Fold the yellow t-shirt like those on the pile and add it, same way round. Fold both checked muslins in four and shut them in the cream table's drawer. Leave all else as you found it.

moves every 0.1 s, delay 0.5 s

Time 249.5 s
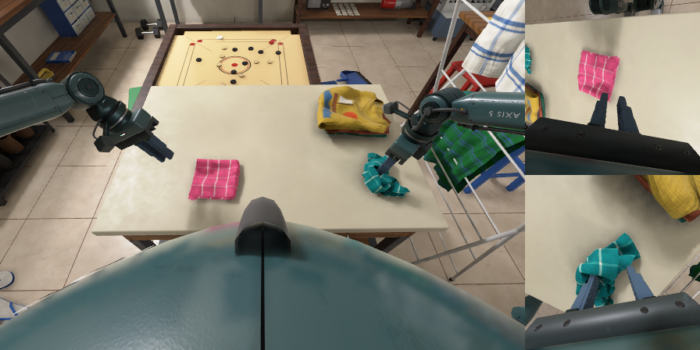C555 R584634351493599507570500572050e613540289 L438619347550587496414550508018e381551283 E500555

R500500500500500500493
R500500500500500500493
R500500500500500500493
R500500500500500500493
R500500500500500500493
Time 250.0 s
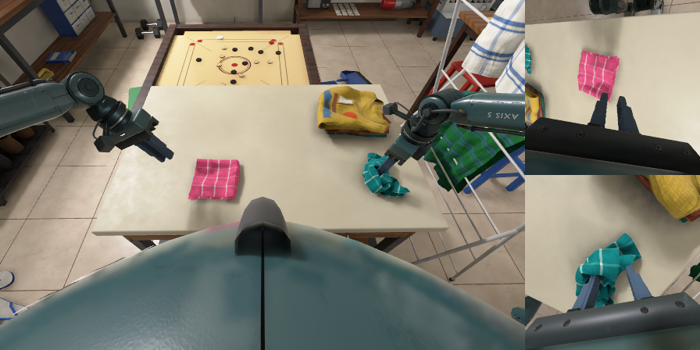C555 R584634351493599507570500572043e613540289 L438619347550587496414550508018e381551283 E500555

R500500500500500500493
R500500500500500500493
R500500500500500500493
R500500500500500500493
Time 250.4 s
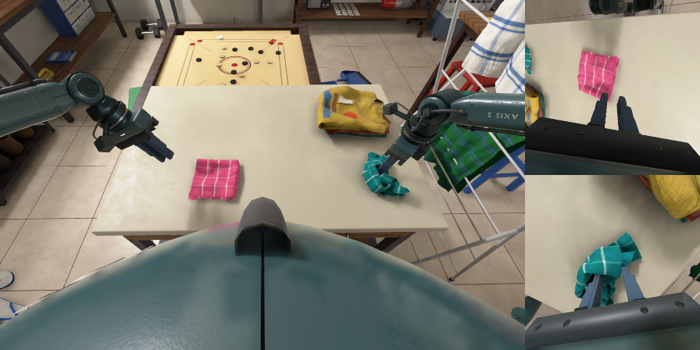C555 R584634351493599507570500572030e613540289 L438619347550587496414550508018e381551283 E500555

R500500500500500500494
R500500500500500500495
R500500500500500500497
R500500500500500500497
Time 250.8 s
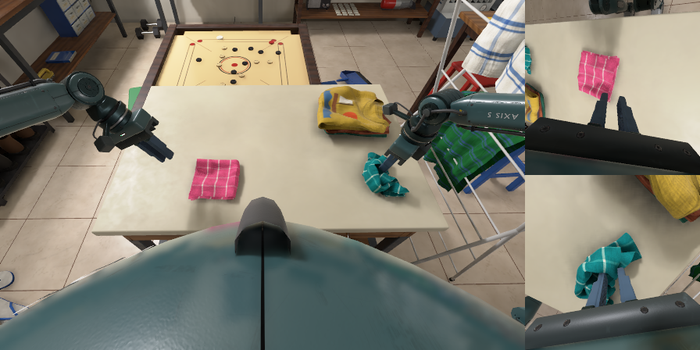C555 R584634351493599507570500572016e613540289 L438619347550587496414550508018e381551283 E500555

hold
hold
hold
hold
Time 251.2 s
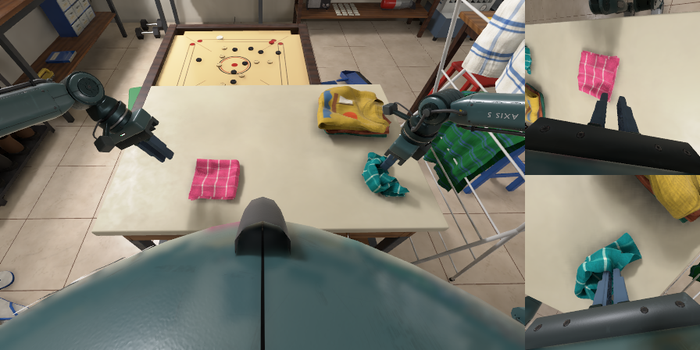C555 R584634351493599507570500572003e613540289 L438619347550587496414550508018e381551283 E500555

hold
R500493500 L502497500498497499522
R499485500 L505495499496493499500
R497478499 L506493498494489498500
R496474498 L507493498493486497500
R496472499e504485495 L508492498493485497500e498500498
R496472499e503485495 L508492498493484497500e496495496
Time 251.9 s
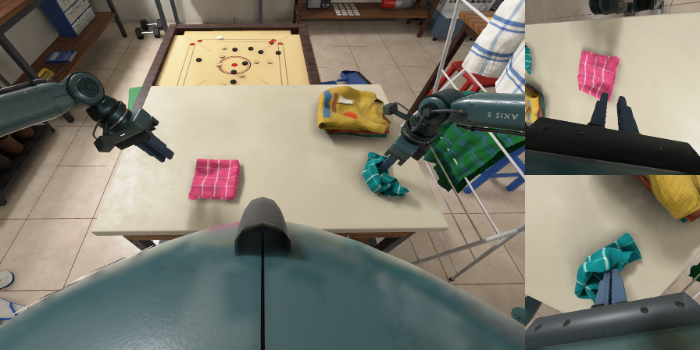C555 R584633351493599507570500572002e614539288 L438618347550586496414550505020e381551283 E500555

R496472498500499500500e504486494 L508492498492484497500
R495471498501497500500 L509491498492485496500
R492471498502493499500 L511492497491487495500
R488471498504488499500 L513492497490488494500
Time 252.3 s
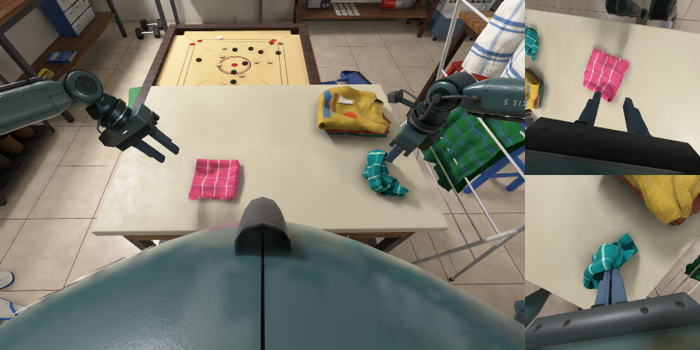C555 R583622351493599508570500572002e616534286 L441615346554584498417553483040e380550282 E500555

R487471498505487499500 L513493497490488493500
R487471497505487498500 L513492497490488493500
R487471497505487498500 L513492498490488493500
R487471497505486499500 L513492498489488493500
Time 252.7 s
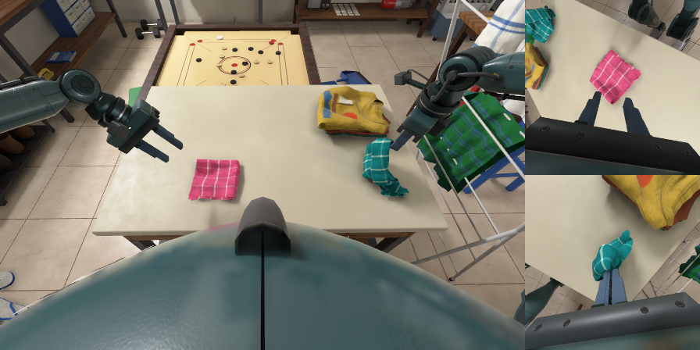C555 R580609350493599509566498575002e618528283 L446612345560580500427554458040e379549281 E500555

R487472497504487499500 L513492498489489493500
R486472497505487499500 L514492498490489493500
R484472496505488498500 L515494497490490493500
R482472495506489497500e498487498 L516495497490491493500
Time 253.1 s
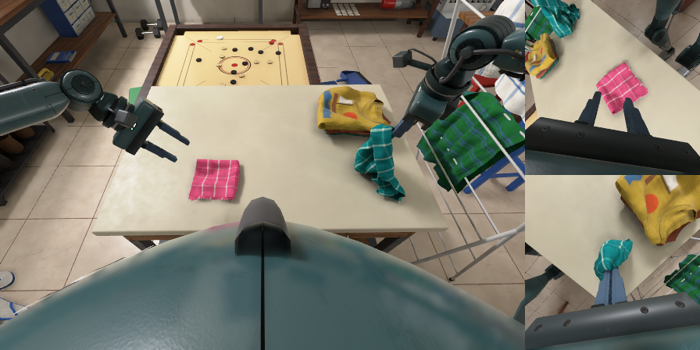C555 R574596349493599516549490587002e619524280 L451608344568573500443553438040e379549281 E500555

R480473495507490497500 L518495498490493493500
R480473495507490497500 L518494498490493493500
R480473495506490497500 L518495498490493493500e503501503
R480473495506490497500 L518495497490493493500
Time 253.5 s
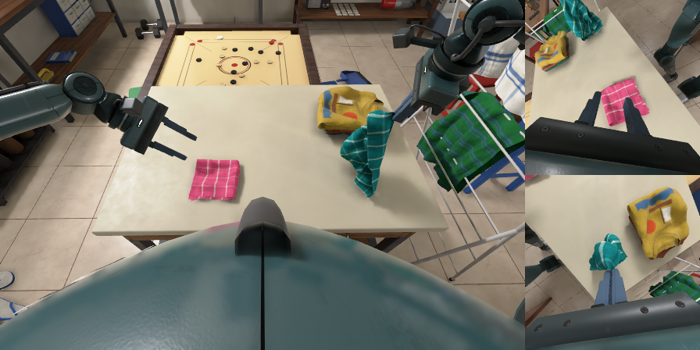C555 R568583347491597522531482593002e620521278 L458605343575566500460546421040e379550280 E500555

R480473495507490497500 L517495498490492493500
R480472495507490497500 L517495498490493493500
R480472495507489497500 L519495497490494493500
R479473495508488498500 L520495497490494493500
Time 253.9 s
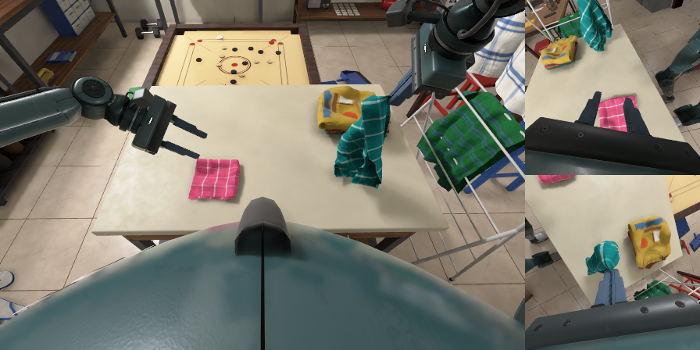C555 R559571345492595530515471595002e619515278 L466602342582557499474537411040e380552282 E500555

R478474495509488498500 L521496497489494492500
R477474496509488499500e494486499 L523496497489495492500
R476473496509487499500e494487499 L523497496490495492500e508515502
R478474496509487499500 L522496496490495493500e508518500
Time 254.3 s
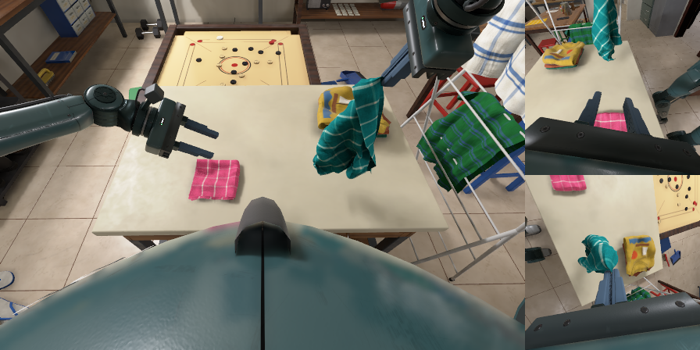C555 R550559343491592539498461592002e617511278 L474600341588548500487524404040e382554283 E500555

R483479497507490499500 L518497497492497494500e507515500
R488486498505493500500 L512498499495498496500e505510500
R493494499 L506499499497499498500
hold
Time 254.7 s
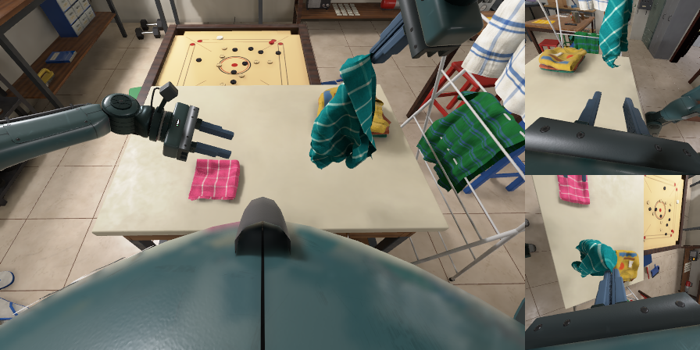C555 R540547341485586549480449584002e614505278 L483598340593537501497509400040e385559284 E500555

R500500500
hold
hold
hold
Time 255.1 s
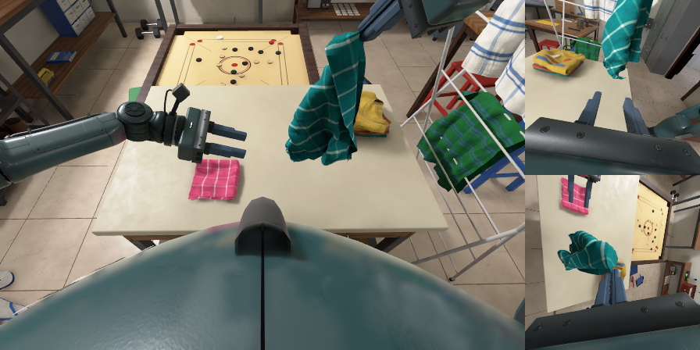C555 R534540339479582554471442576002e613503278 L489597339595531501501500400040e387564285 E500555

hold
hold
hold
hold
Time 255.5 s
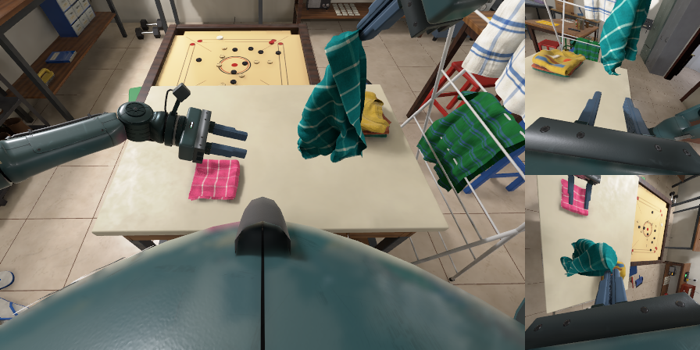C555 R534540339479582554471442577002e613503278 L489597339595531501501500400040e387564284 E500555

hold
hold
hold
hold
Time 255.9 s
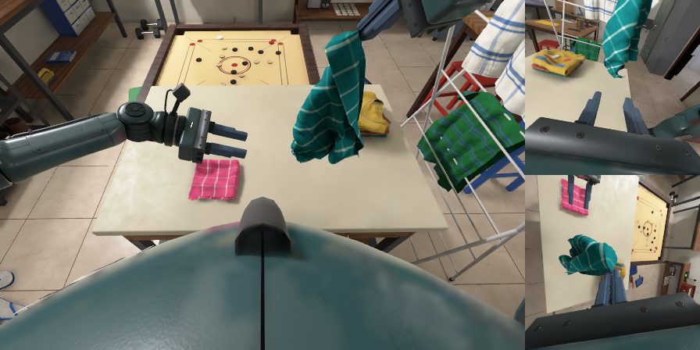C555 R534540340479582554471442577002e613503278 L489597339595531501501500400040e387564285 E500555

hold
hold
hold
hold
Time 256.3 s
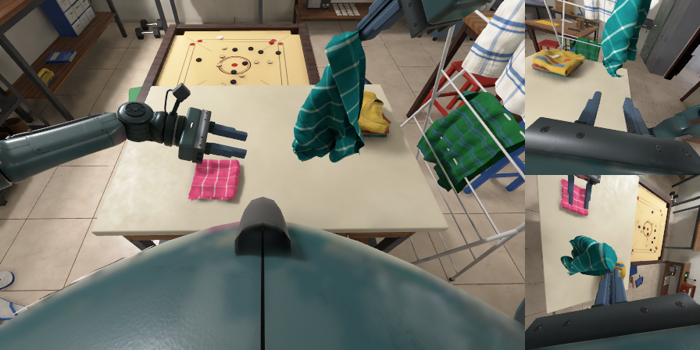C555 R534540340479582554471442577002e613503278 L489597339595531501501500400040e387564285 E500555

hold
hold
hold
hold
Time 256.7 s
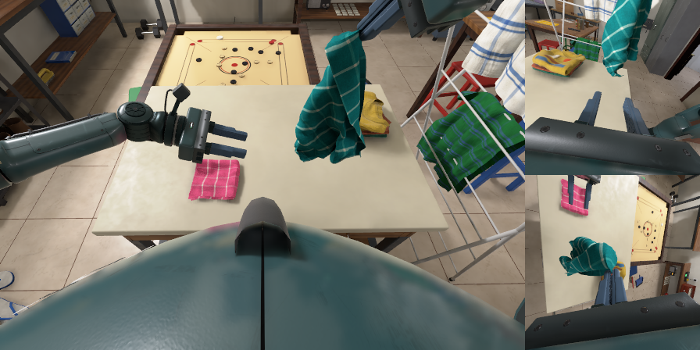C555 R534540340479582554471442577002e613503278 L489597339595531501501500400040e387564285 E500555

hold
hold
hold
hold
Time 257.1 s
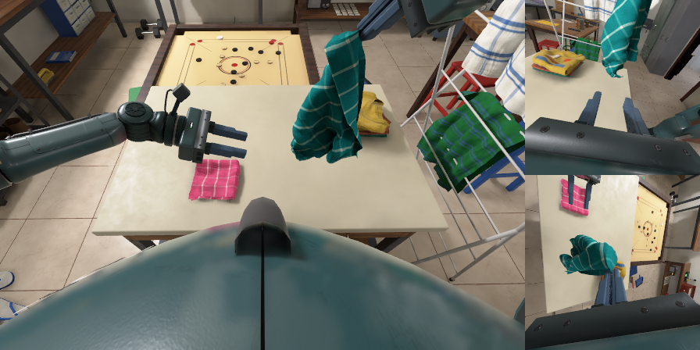C555 R534540340479582554471442577002e613503278 L489597339595531501501500400040e387564285 E500555

hold
hold
hold
hold
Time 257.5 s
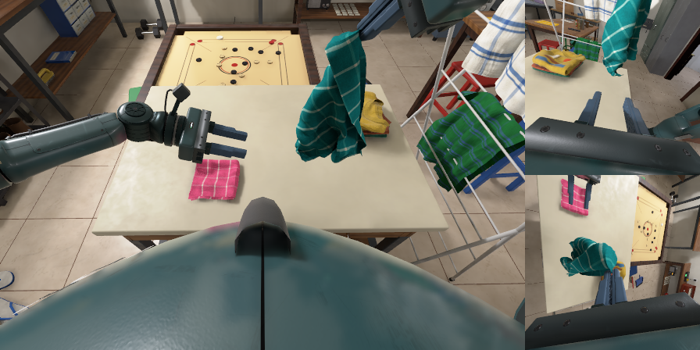C555 R534540339479582554471442577002e613503278 L489597339595531501501500400040e387564285 E500555

hold
hold
hold
hold
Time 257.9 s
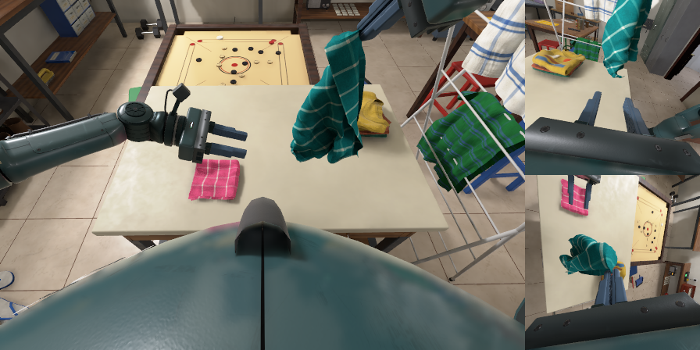C555 R534540339479582554471442577002e613503278 L489597339595531501501500400040e387564285 E500555

L502500499504500502492
L505500498509501504500
L508500496513503505500
L510500495516504506500
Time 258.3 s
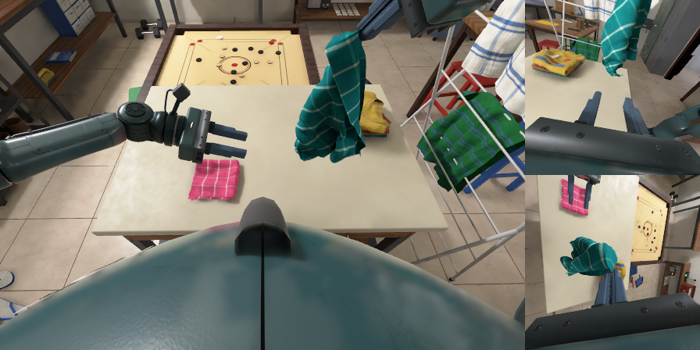C555 R534540339479582554471442577002e613503278 L489597339595531501501500400040e387564285 E500555

L510499495517503507500
L510499495516503508500
L510499495517504508500
L510499495517504507500
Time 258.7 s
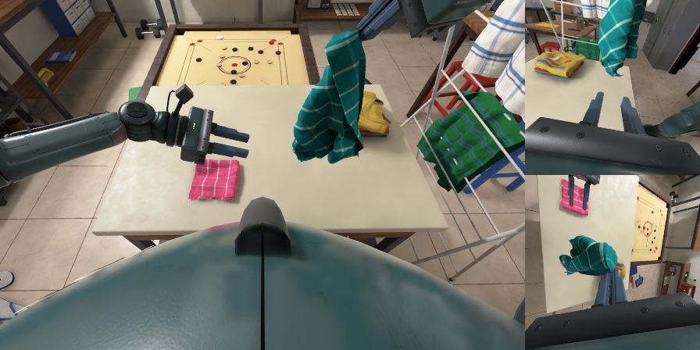C555 R534540340479582554471442577002e613503278 L491597338593536503499512401032e387562285 E500555

L510499495517503507500
L510499496517503508500
L510499496517504508500e506475514
L510500496516503508500e509474515
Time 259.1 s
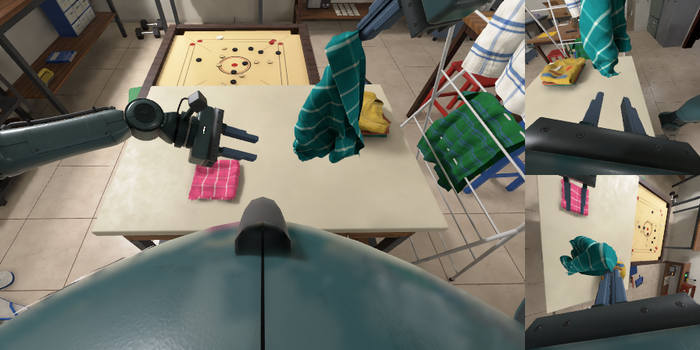C555 R534540340479582554471442577002e613503278 L496597335589545508490537407032e387558288 E500555

L510501496516503508500
L511501496517504507500
L511501496517504507500
L511501497517503508500
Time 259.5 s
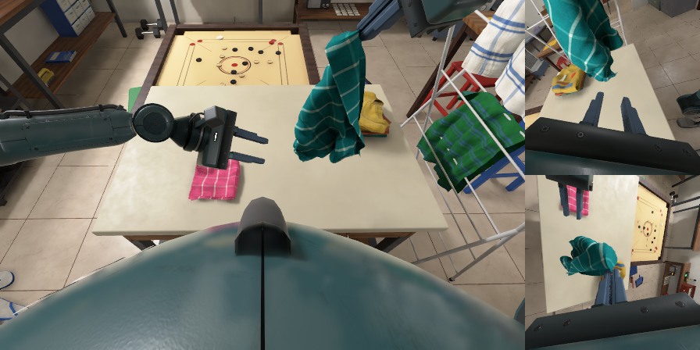C555 R534540339479582554471442577002e613503278 L500597333584552517480558421032e389550292 E500555

L511501498517503508500
L511501498517503507500
L512501497518503507500
L511500497517503507500
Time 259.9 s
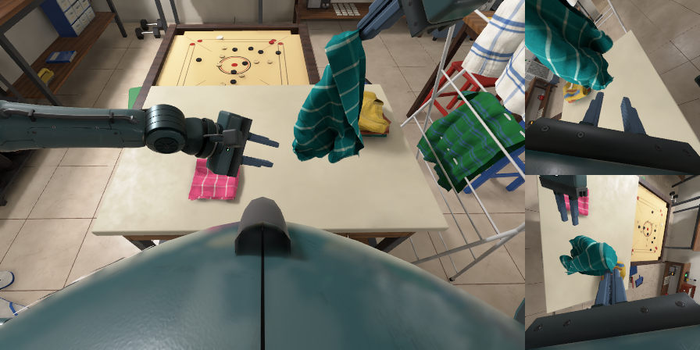C555 R534540340479582554471442577002e613503278 L505597331579555526469573439032e392548296 E500555

L508500498513503506500
L506500498509502504500
L503500499505501502500e505499503
L501500500
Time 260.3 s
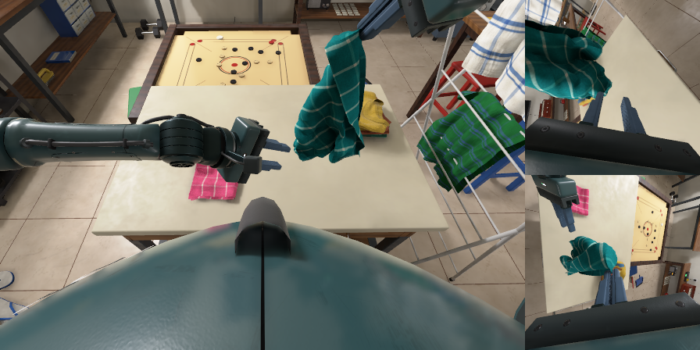C555 R534540339479582554471442577002e613503278 L510598330574556537457582461032e397556297 E500555

hold
hold
hold
L503502502
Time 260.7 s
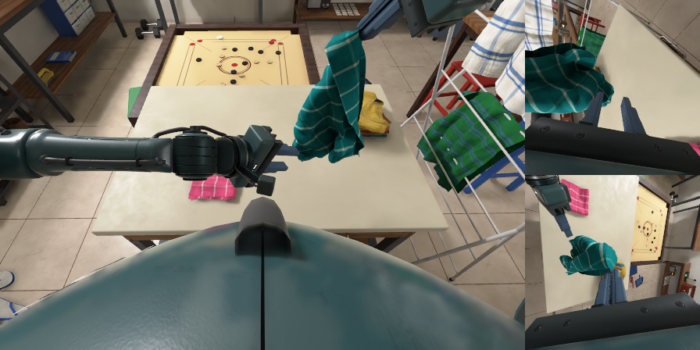C555 R534540340479582554471442577002e613503278 L513598329572555543451584475032e400558298 E500555

L506505504
L509507505
L511508507
L512509507
L512510507
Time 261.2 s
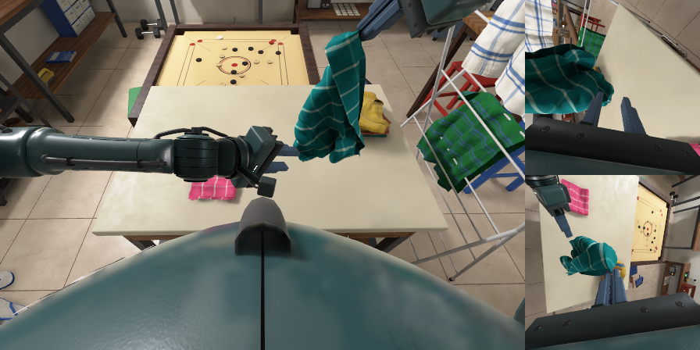C555 R534540339479582554471442577002e613503278 L514598330572555543451584475032e400558298 E500555

L512509508
L512509507
L509507505
L505505504
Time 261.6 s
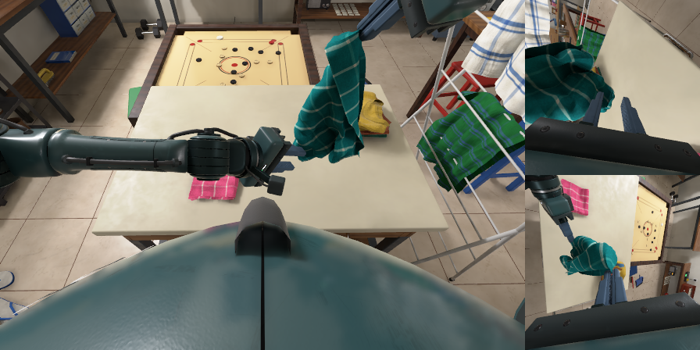C555 R534540339479582554471442577002e613503278 L518602333572555543451584475032e405561300 E500555

L503502502
hold
hold
hold
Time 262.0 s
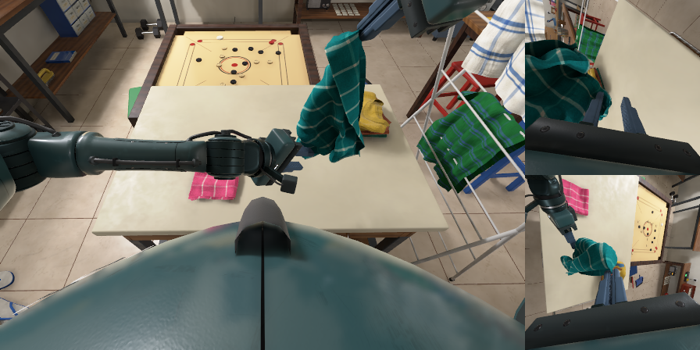C555 R534540339479582554471442577002e613503278 L523605336572555543451583475032e410564302 E500555

hold
hold
hold
L500500501500500500468
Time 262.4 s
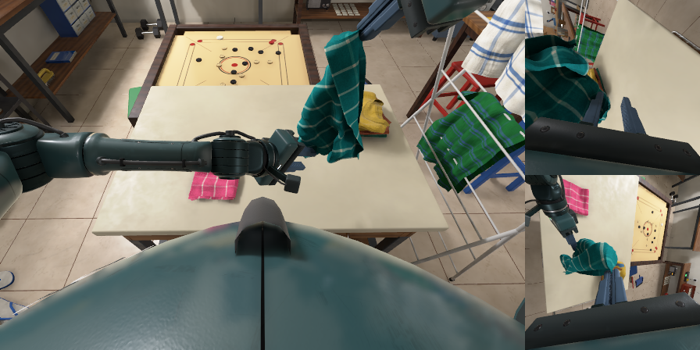C555 R534540339479582554471442577002e613503278 L524606336572555543451584475032e411564302 E500555

L501499501
hold
L501498500
L502498501
L502498501
hold
L501499500
hold
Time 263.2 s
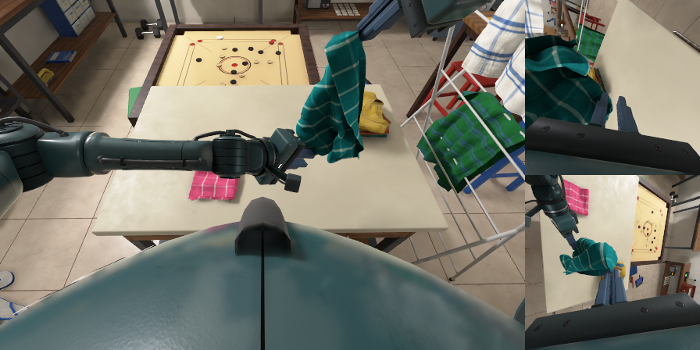C555 R534540339479582554471442577002e613503278 L524606336572555543451584475008e411564302 E500555

hold
hold
hold
hold
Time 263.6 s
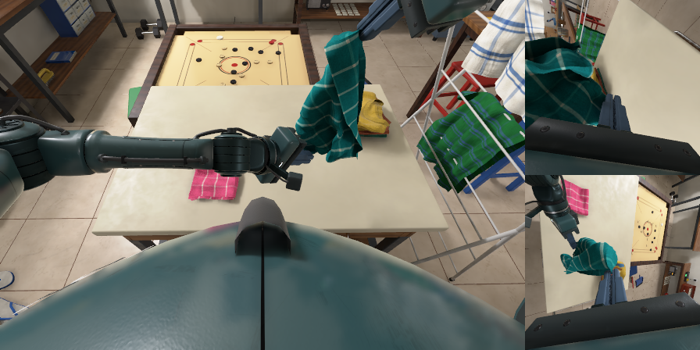C555 R534540339479582554471442577002e613503278 L525605337572555543451584475002e412564303 E500555

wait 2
R501502500499500501500 L494495500499500501500
R503505500497500503500 L487490499499500502500e489483502
R504508500496500505500 L480485499499500503500
R505510500495500507500 L476481499498500503500
R505510500495500507500 L475479498497500503500
R505510500494499507500 L475479498498500503500
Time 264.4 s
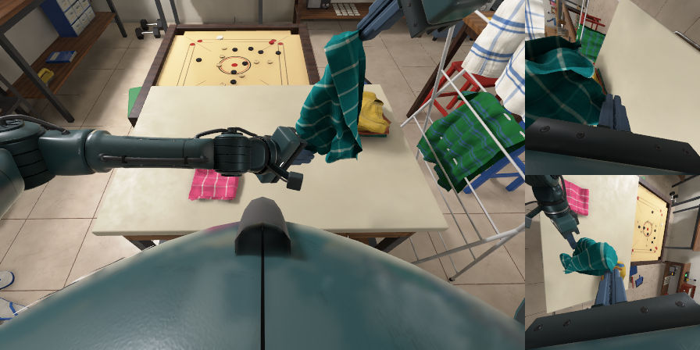C555 R535541339479582553472443577002e613503278 L524604337571555543451583474002e411563303 E500555

R506511500494499508500 L477478499498500503500
R507513500495500508500 L478477500498499503500e483471494
R508516500495500507500 L482474500498499503500e487468495
R509517500494500507500 L485472501497500504500e491469496
